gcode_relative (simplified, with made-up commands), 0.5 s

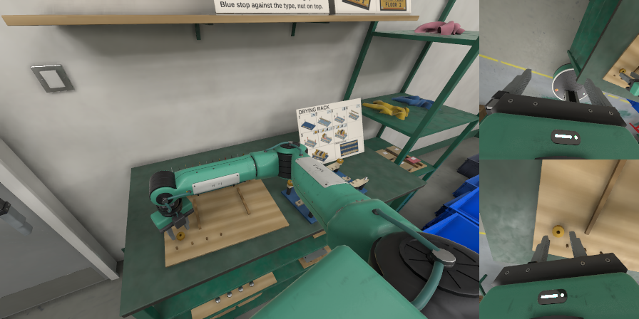R 519 -52 54, 0 0 -100, 22 -98 0, 42. L 553 289 263, 0 0 -100, 0 -100 0, 110. Base. Head -32 38. Camera 129 -44 624, 67 -41 -62, -53 -85 0

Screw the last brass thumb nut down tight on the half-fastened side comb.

T1 G91 G1 X2.5 Y3.0 Z-28.8 A0.0 B0.0 C0.0 S42.6
